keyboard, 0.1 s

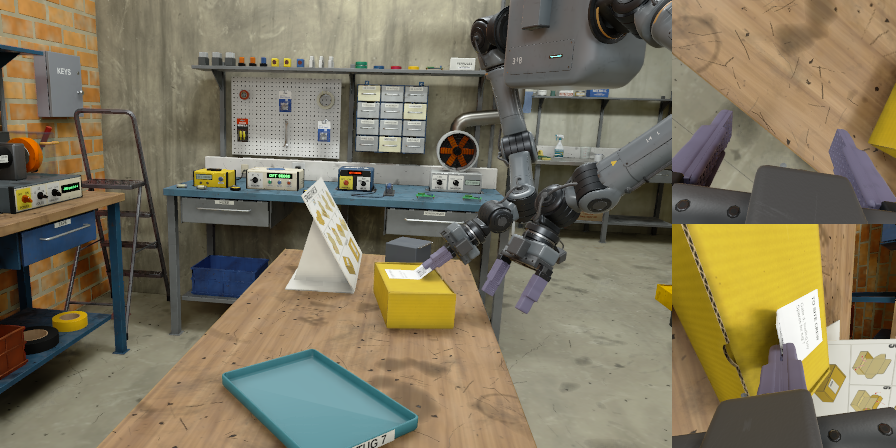R 247 375 1326, -77 63 -4, -63 -78 -4, 0. L 350 350 1030, -47 86 -18, -37 -1 93, 94. Base. Camera 482, 1 20 98, 100 -3 0

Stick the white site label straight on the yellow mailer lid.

R> r1 w1 z12
